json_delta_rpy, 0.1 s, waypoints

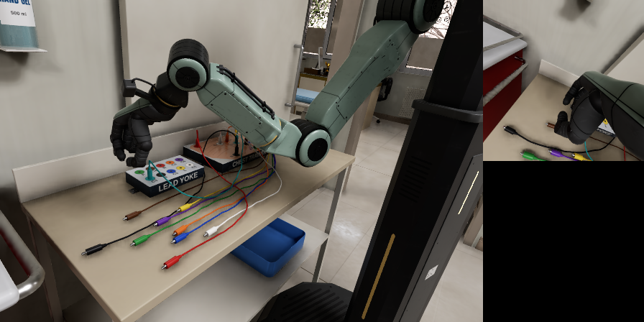R 224 637 147, -5 20 -98, 97 24 0, 8, tips 22 37 128, 24 76 130, 8 52 89, -13 48 80. Base. Camera -378 748 424, 76 -51 -40, -52 -85 9

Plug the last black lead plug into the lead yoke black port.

{"arm": {"position": {"x": 12.8, "y": -7.9, "z": -25.0}, "rotation": {"roll": -0.1, "pitch": -0.1, "yaw": 0.8}, "thumb": {"thumb_x": 0.0, "thumb_y": -0.6, "thumb_z": 0.4}, "index": {"index_x": -0.3, "index_y": -0.6, "index_z": 0.3}, "middle": {"middle_x": 0.0, "middle_y": 0.0, "middle_z": 0.4}, "ring": {"ring_x": 0.0, "ring_y": 0.4, "ring_z": 0.3}}, "base": {"forward": 0.8, "left": 0.0, "turn_left": 0.0}}
